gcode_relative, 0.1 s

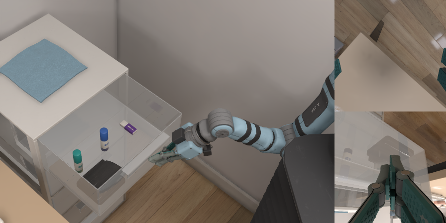R 498 -216 143, 66 -3 -75, 5 100 0, 0. L 552 212 264, 0 0 -100, 0 100 0, 120. Camera 619 506 1249, -11 -62 -77, -99 8 8

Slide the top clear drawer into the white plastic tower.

T1 G91 G1 X5.5 Y-5.6 Z0.4 A0.1 B-0.2 C-0.5 S0.2
